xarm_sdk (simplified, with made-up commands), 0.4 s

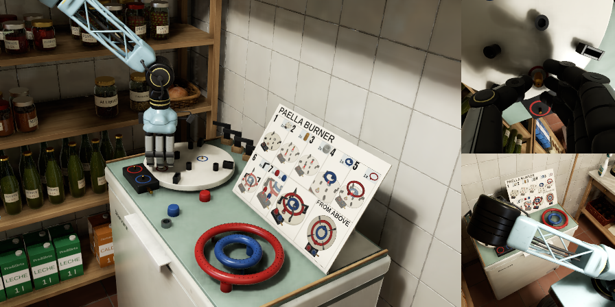R 672 261 928, 0 -1 -100, -51 -86 0, 18, tips 0 -21 176, 30 16 177, 0 20 179, -30 14 177. Base. Camera 119 -906 1623, 51 73 -46, 83 -55 5
arm.set_servo_cartesian([672.3, 260.9, 927.7, 179.8, -0.3, -30.7])
arm.set_gripper_position(99)
arm.move_thumb(0.0, -20.8, 176.1)
arm.move_index(30.3, 15.8, 177.2)
arm.move_middle(0.0, 20.3, 178.7)
arm.move_ring(-30.3, 14.4, 177.2)
base.move(0.0, 0.0, 0.0)

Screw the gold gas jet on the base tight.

arm.set_servo_cartesian([672.0, 259.3, 929.5, 179.7, -0.4, 12.8])
arm.set_gripper_position(145)
arm.move_thumb(0.0, -26.5, 175.2)
arm.move_index(30.3, 22.4, 178.2)
arm.move_middle(0.0, 23.3, 178.5)
arm.move_ring(-30.3, 22.8, 178.0)
